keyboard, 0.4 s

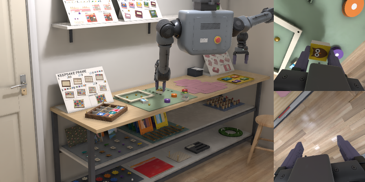R 837 604 2895, 0 100 0, 96 0 28, 94. L 197 816 2821, 0 100 0, 89 0 -46, 49. Base. Camera 908, 0 28 96, 100 -1 0

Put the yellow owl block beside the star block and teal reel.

L> a66 s59 q30 x10
